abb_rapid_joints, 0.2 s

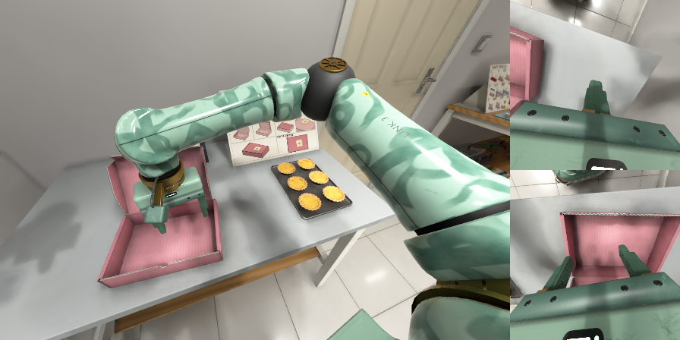R joints 119 13 -102 99 133 -94 111, 465 -2 117, 1 1 -100, 0 100 1, 82. L joints -34 127 40 105 136 -85 57, 500 329 122, 0 -1 -100, 9 100 -1, 0. Torso joints 230. Base. Head -28 40. Camera 189 -40 453, 68 -36 -64, -47 -88 0
T_ROB_R: MoveAbsJ [119.5,12.7,-102.2,98.8,132.7,-94.5,111.4], vmax, fine, tool0;
T_ROB_R: g_MoveTo 82.4;
T_ROB_L: MoveAbsJ [-34.2,127.2,40.2,105.1,136.2,-85.2,57.5], vmax, fine, tool0;
T_ROB_L: g_MoveTo 0.0;
Set_torso [230.4];
Set_base [0.0,0.0,0.0];
Set_head [-27.9,40.1];

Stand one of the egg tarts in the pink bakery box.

T_ROB_R: MoveAbsJ [118.7,23.9,-102.7,108.8,130.1,-95.1,105.3], vmax, fine, tool0;
T_ROB_L: MoveAbsJ [-34.2,127.3,40.2,105.2,136.2,-85.2,57.5], vmax, fine, tool0;
T_ROB_L: g_MoveTo 0.4;
Set_base [0.0,-0.1,0.0];
